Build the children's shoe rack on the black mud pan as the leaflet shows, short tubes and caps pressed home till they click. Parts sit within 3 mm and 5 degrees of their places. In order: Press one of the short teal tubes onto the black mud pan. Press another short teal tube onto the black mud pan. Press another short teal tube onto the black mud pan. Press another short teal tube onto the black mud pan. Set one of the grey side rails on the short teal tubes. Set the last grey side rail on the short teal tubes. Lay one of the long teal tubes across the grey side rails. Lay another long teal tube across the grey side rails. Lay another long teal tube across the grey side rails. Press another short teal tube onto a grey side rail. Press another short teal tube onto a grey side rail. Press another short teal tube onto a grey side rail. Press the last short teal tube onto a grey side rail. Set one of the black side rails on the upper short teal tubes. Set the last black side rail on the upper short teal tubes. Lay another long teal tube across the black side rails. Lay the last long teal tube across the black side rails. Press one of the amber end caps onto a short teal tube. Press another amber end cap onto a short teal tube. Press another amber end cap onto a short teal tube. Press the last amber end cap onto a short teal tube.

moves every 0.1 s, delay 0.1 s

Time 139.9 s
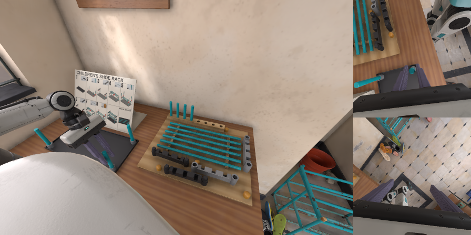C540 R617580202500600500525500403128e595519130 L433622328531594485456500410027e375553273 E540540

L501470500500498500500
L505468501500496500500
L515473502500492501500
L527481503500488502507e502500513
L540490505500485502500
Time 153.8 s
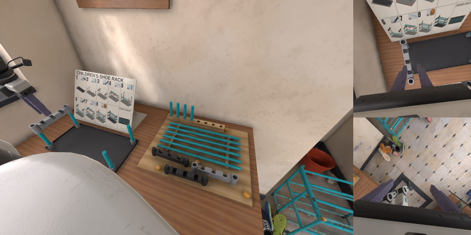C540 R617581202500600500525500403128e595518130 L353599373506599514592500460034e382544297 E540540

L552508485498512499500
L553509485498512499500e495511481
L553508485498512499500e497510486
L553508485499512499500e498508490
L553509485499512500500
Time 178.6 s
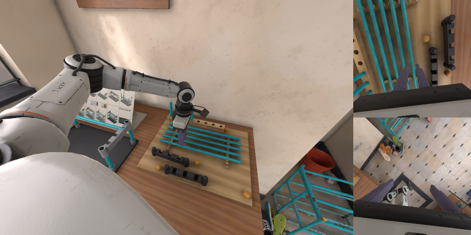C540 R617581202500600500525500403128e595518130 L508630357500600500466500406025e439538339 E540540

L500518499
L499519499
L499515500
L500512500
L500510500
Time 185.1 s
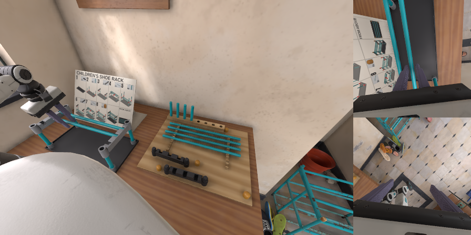C540 R617581202500600500525500403128e595519130 L375613371507598520467521408025e378557283 E540540

hold
L500493500
L500483500
L504475500e500496505
L510472500499500500500e501496506
L521476499e501496507
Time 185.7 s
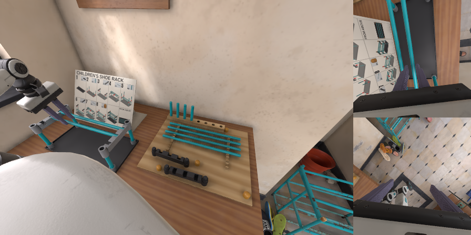C540 R617581202500600500525500403128e595519130 L376606371507598520467521408025e378555284 E540540

L534483499498500501500e501496505
L544489499498500501500e502497508
L550495498497500501500e503498510
L551499498497500500500
L552501498497500500500
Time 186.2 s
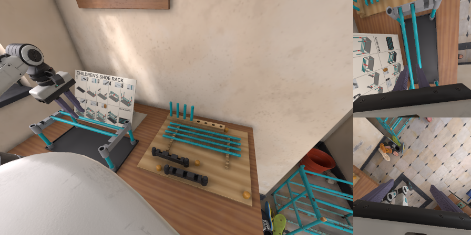C540 R617581202500600500525500403128e595519130 L395597370505598517467518407025e379554288 E540540

L552501498
L552501498498500500500
L552501498498500500500
L552502499498501500500e512492525
L552502499497501500500
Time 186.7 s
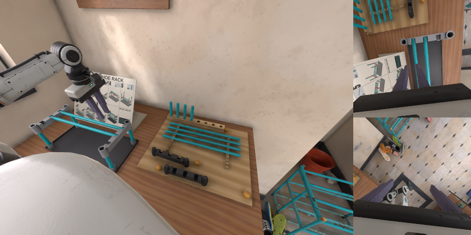C540 R617581202500600500525500403128e595519130 L424598369504599513467514407025e382548298 E540540

L551501499
L551502498498500500500
L551502498498500500500
L552503498498500500500
L552505498498500500500
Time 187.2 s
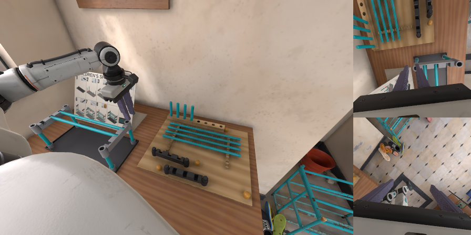C540 R617581202500600500525500403128e595519130 L452599368502600509466509406025e393540314 E540540

L551506499498500500500
L551508499498500500500
L550510498498500500500
L550512498498500500500e541489522
L549516499498500499500e541492519
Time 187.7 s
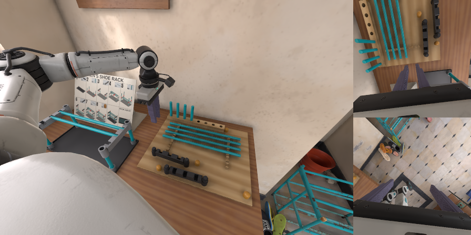C540 R617581202500600500525500403128e595519130 L480603366501600505467505406025e413533329 E540540

L547520500499500500500e541497516
L543525499499500500500e542503514
L538530499498500500500e539509511
L529533499e530511507
L519533500e521511504
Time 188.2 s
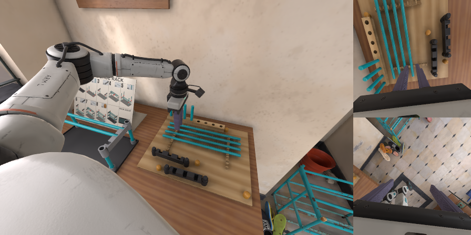C540 R617581202500600500525500403128e595519130 L505616365500600501467500406025e437533338 E540540

L510529500
L505524500
L502516501
hold
L500501500
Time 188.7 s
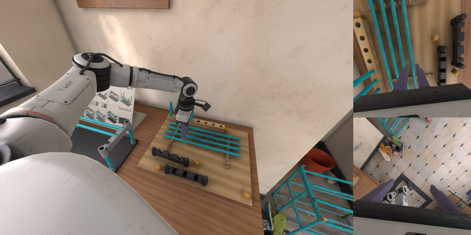C540 R617580202500600500525500403128e595519130 L511630365500600500467500406025e445538339 E540540

hold
hold
L500509500499501500500
L500518500
L500519500
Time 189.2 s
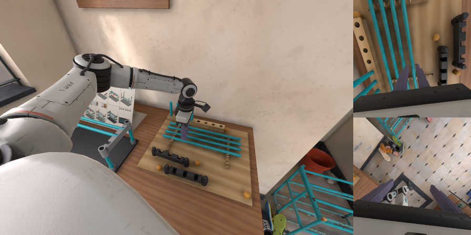C540 R617581202500600500525500403128e595519130 L511632365500600500466500406025e445539340 E540540

L499515500
L500512500
L500510499
hold
hold
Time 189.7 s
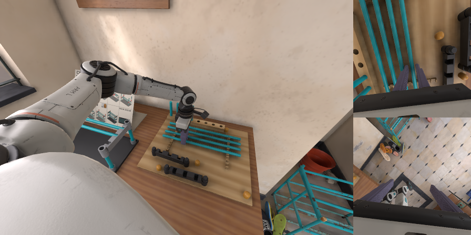C540 R617581202500600500525500403128e595519130 L511640365500600500466500406025e447543340 E540540

L500500500
L500500500500500500475
hold
hold
hold
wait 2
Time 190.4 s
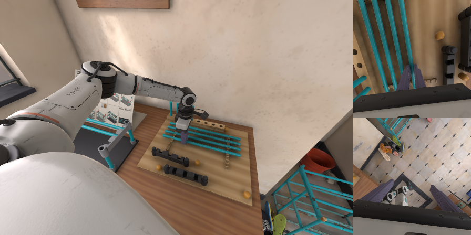C540 R617581202500600500525500403128e595519130 L511640365500600500466500406013e447543340 E540540

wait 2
L500495500
L500484500
L499473500e493486500
L496465500e490483499
L490461500501499500500e481481497
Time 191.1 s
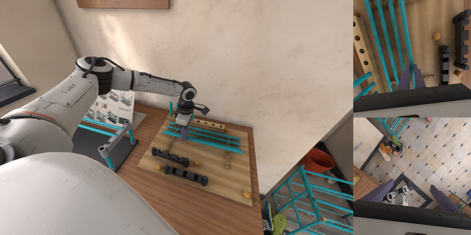C540 R617581202500600500525500403128e595519130 L511632365500600500466500406013e445540339 E540540

L482457500e474481495
L473458499501500499500
L466462498
L459468498501500500500
L455474498502500500500
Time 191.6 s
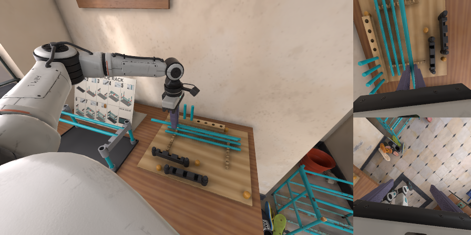C540 R617581202500600500525500403128e595519130 L497610365502600503466503406013e429531336 E540540

L453480498502500500500
L450484498501500500500
L449487498501500500500
L449490498502500500500
L448493498502500500500
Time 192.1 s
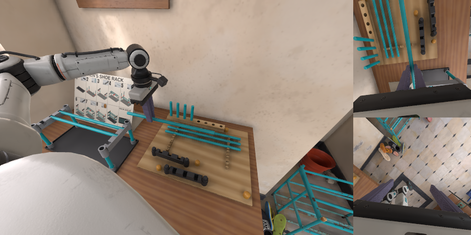C540 R617581202500600500525500403128e595519130 L470600364503600507466507406013e405535324 E540540

L448495498
L448497498501499500500
L448499498502499499500e474521464
L448500498502500499500e478521465
L448501497502500500500e483520467
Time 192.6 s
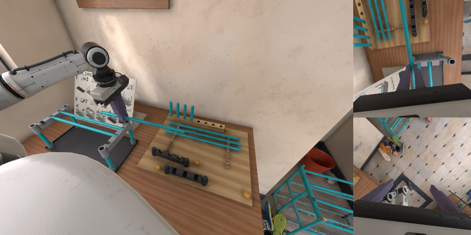C540 R617581202500600500525500403128e595519130 L442598363505599510467511406013e387545306 E540540

L447502498502500501500
L448502498502500500500
L448504497
L448504498502499500500e493512474
L448504498503500500500e495512476
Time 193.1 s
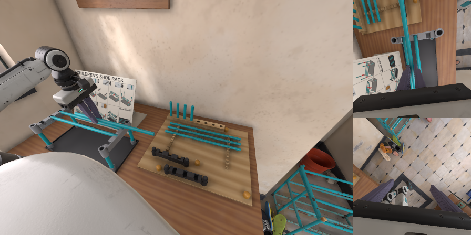C540 R617581202500600500525500403128e595519130 L413599362505599514466515407013e379553288 E540540

L448504498502500499500e496509478
L449504498502499500500e497505483
L451504498502499500500e498504486
L455504498502500500500
L461504499
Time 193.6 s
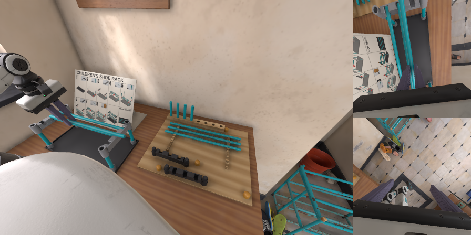C540 R617581202500600500525500403128e595519130 L385602361507598518467519408013e377558278 E540540

L469506499501500500500
L477507500
L486505499
L494502500
L499500500
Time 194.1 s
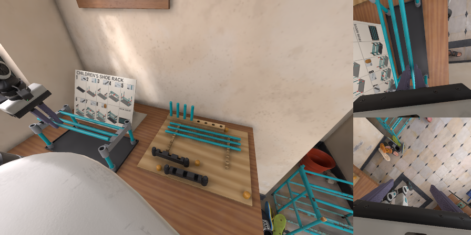C540 R617581202500600500525500403128e595519130 L371605360507598519467520408013e377558276 E540540

L501500500501500500500
hold
hold
L500505500
L500510500
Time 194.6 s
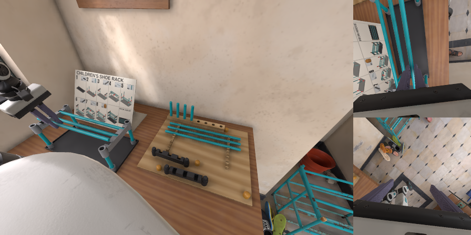C540 R617581202500600500525500403128e595519130 L371605361507598520467521408013e376558275 E540540

L500512500
L500511500e501505499
L500510500e502507500
L500509500e501504499
L500506500
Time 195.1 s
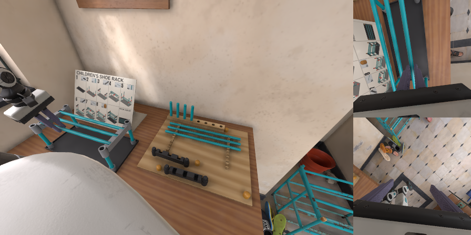C540 R617581202500600500525500403128e595519130 L371611360507598520467521408013e377560274 E540540

hold
hold
L500500500
hold
hold
hold
L500501501500500500512
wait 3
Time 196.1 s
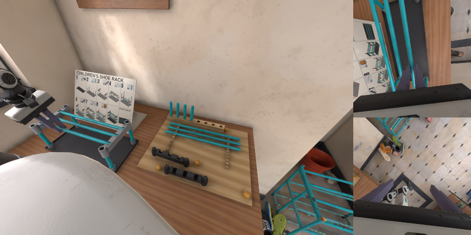C540 R617581202500600500525500403128e595519130 L371612361507598520467521408016e377560274 E540540

L500499500
L500491499
L501481499500499500500
L507474502499497499500
L515472504498495499503
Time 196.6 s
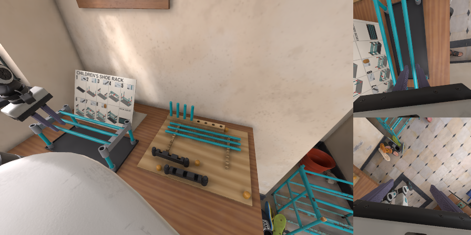C540 R617581202500600500525500403128e595519130 L372606361507598520468521408025e377559274 E540540

L528478508498491498500
L541487512497487496500e504499518
L548495514497486495500
L551499515497486495500
L553502515497485495500
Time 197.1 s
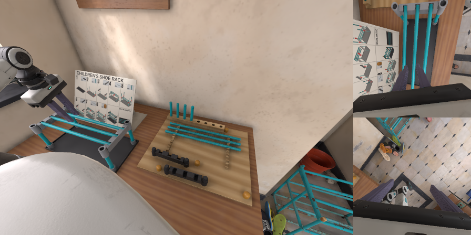C540 R617581202500600500525500403128e595519130 L392598366509598517489518402028e378556283 E540540

L553503515498485495500e507496523
L553503515499485495500
L553502515499485495500
L553503515499485494500
L553503516499486494500
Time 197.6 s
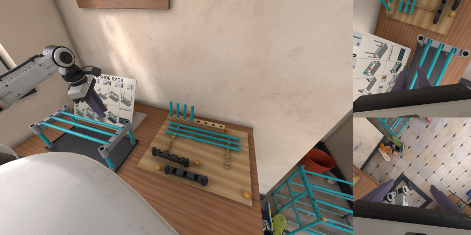C540 R617581202500600500525500403128e595519130 L421600374513598517519514403028e382552295 E540540

L552503516499486494500
L552503516500485494500
L553503516501485494500
L553502516501485494500
L552502517501485494500
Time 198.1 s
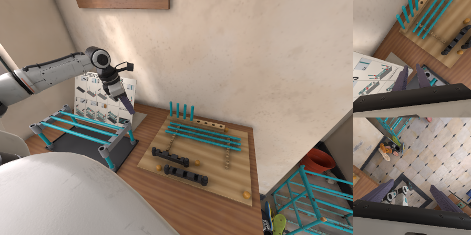C540 R617581202500600500525500403128e595519130 L450602383517596520546510412028e390543310 E540540

L552503517501486494500
L552503517501486494500
L552502517502485495500e532484525
L552502518503485495500e535483524
L552501518503485495500e539485523
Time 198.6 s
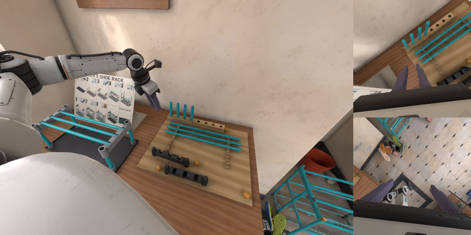C540 R617581202500600500525500403128e595519130 L479603391520594527569506428028e405534325 E540540

L551502518503485495500e543489522
L551502518503485495500e544493519
L551502517503486495500e546494516
L549502517504486495500e547496513
L544502516504487496500e544499509
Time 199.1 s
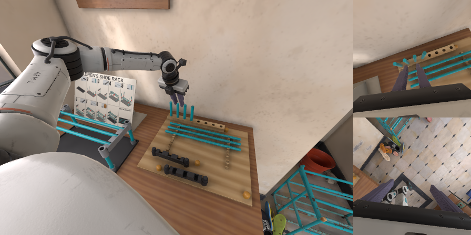C540 R617581202500600500525500403128e595519130 L508605400519591537587502450028e430529336 E540540

L537503513503489497500e540501506
L528504510503492498500
L520506508502494498500
L511505505
L504502502501499499500
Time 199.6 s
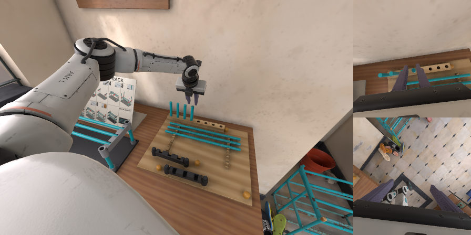C540 R617581202500600500525500403128e595519130 L524607406516589543594500466028e450529339 E540540

hold
hold
L499510499
L499521499
L498524499
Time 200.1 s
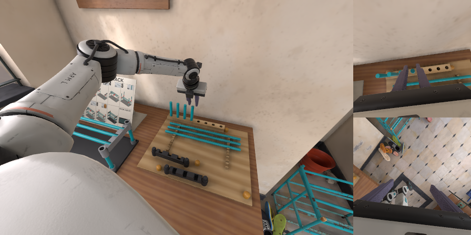C540 R617581202500600500525500403128e595519130 L525611406516588544594499466028e451530339 E540540

L500520500
L500516500
L500513500
L500511500
L500508500
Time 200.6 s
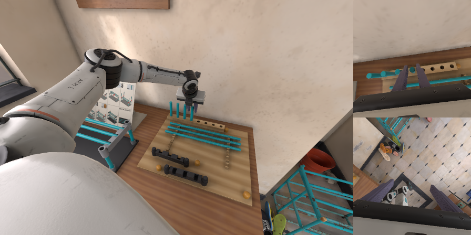C540 R617581202500600500525500403128e595519130 L524620406516588544594500466028e452535340 E540540

L500504500
L500501500
hold
L500500500500500500472
hold
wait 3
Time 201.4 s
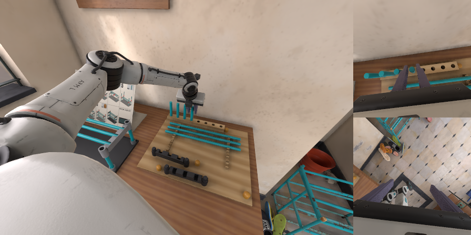C540 R617581202500600500525500403128e595519130 L524622406516588544594499466022e453536340 E540540

hold
L500494500e502493500
L500484500
L498476499
L495472498
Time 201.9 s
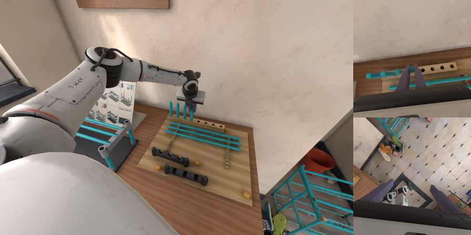C540 R617581202500600500525500403128e595519130 L525619406516588544594500466015e453534339 E540540

L486472496500498501500
L474475490500497501500
L462480486500497500500
L454485484499497500500e452492490
L451489483499497500500e452496487
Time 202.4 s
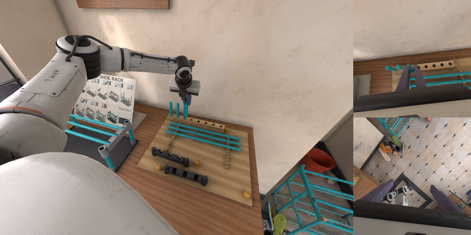C540 R617581202500600500525500403128e595519130 L513604402515588546595500469015e438528338 E540540

L451491482499496500500
L449493483499496501500
L448493485499496501500
L448493487499496501500
L448493488500496500500
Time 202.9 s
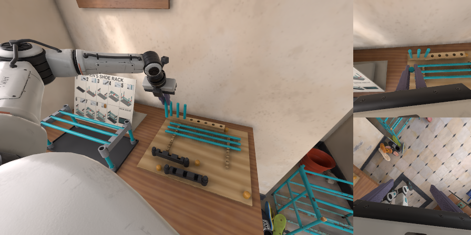C540 R617581202500600500525500403128e595519130 L486599393512588546597500476015e412530328 E540540

L448493490500496500500
L447493492499496501500
L447492494499496501500
L447492495500496501500
L446493496500496501500e480525470
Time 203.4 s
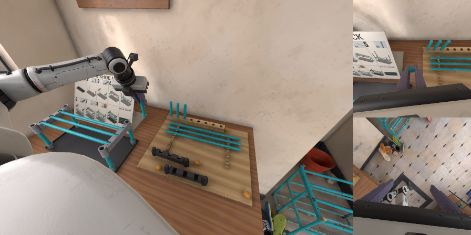C540 R617581202500600500525500403128e595519130 L457595388509588546599499483015e392542312 E540540

L446493497500496500500e485525472
L447493499500496500500e488521474
L447492501500496501500e492514480
L447492503500496501500e494512483
L447492504500496501500e496510487
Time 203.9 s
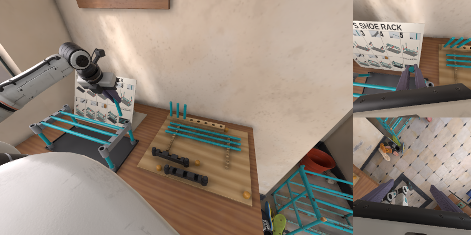C540 R617581202500600500525500403128e595519130 L428590387506588547599499490015e383555297 E540540

L447492505500496501500e497507490
L448492506500496501500e498503494
L448492507500496501500e499501497
L447492509500496501500e500498501
L447492510500496500500e501496504
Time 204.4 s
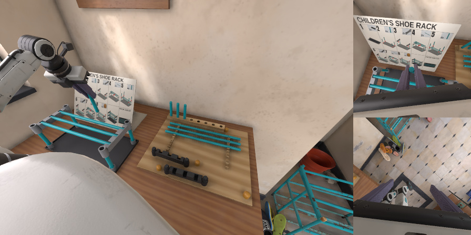C540 R617581202500600500525500403128e595519130 L399586391502588547600500496015e382558293 E540540

L448492511500495501500
L449492512501495501500
L451492514501496501500
L455493513501497501500
L461495512500497502500
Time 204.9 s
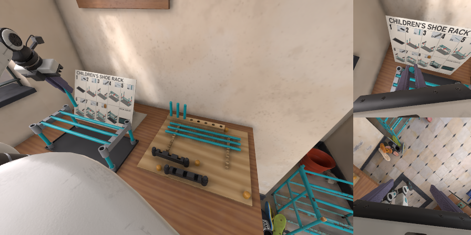C540 R617581202500600500525500403128e595519130 L371582397500589546600498503015e383553298 E540540

L468497510500497502500
L476500508501497502500
L485502505
L494501503
hold
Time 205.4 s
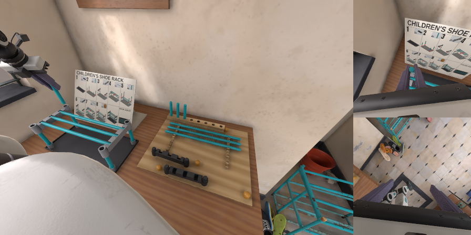C540 R617581202500600500525500403128e595519130 L355581401497588547600500507015e386546305 E540540

hold
hold
L500505500
L500510501501500499500
L500512501
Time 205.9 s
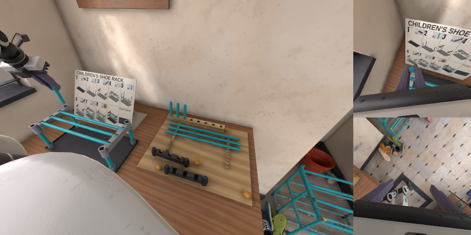C540 R617581202500600500525500403128e595519130 L355582402496588547600500507015e386546304 E540540

L500511500
L500511499
L500512500e500508497
L500513501
L501511501
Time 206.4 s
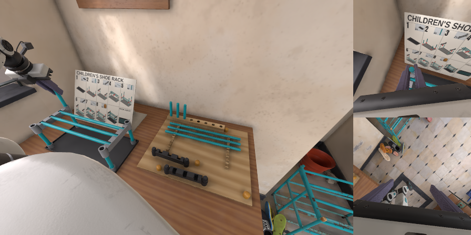C540 R617581202500600500525500403128e595519130 L355589402497588548600500508015e385549303 E540540

L500510500
L499514500
hold
hold
L499507500500500499500
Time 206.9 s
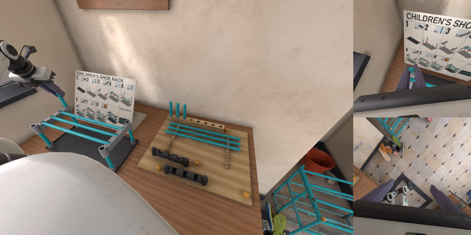C540 R617581202500600501525501403128e594519131 L355590403496587548600501507015e385550303 E540540

L499501501500500500512
L499500501
L500500501
hold
hold
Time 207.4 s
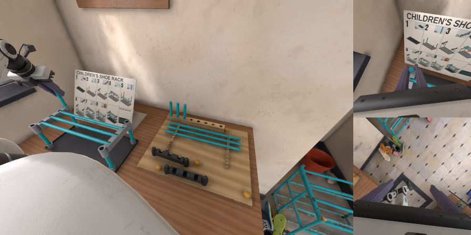C540 R617581202500600500525500403128e595519130 L355590402495588548600501507027e385550302 E540540

hold
L500498500
L500488500
L500478500
L502471499
L506471499
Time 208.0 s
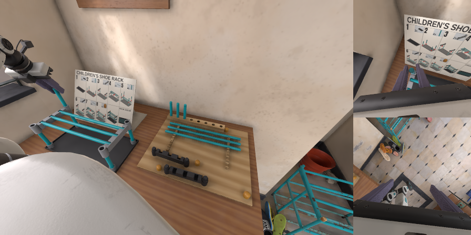C540 R617581202500600500525500403128e595519130 L355585402496587549600501507027e385549303 E540540

L518481499501502500500
L533494498501504500500
L544503496501505499500e495516487
L551507496502506499500
L553510496502506499500
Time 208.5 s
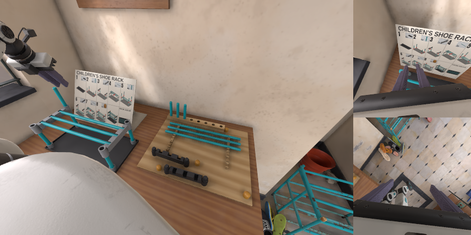C540 R617581202500600500525500403128e595519130 L369577401498587550600501502027e384551300 E540540

L553511496502506498500
L554511498502507498500
L555511499502507499500
L555511499502507498500e501505500
L554510499501506498500e502503503
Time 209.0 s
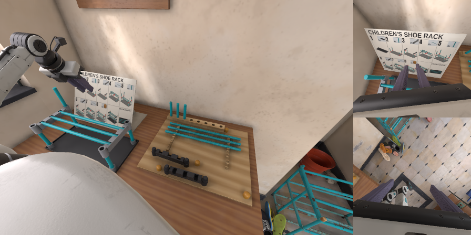C540 R617581202500600500525500403128e595519130 L398583399504584554600500491027e382556295 E540540

L553509500502506498500e502499505
L554510501502507499500e503496508
L554510502502507499500
L553509503502506499500
L553510503502506499500
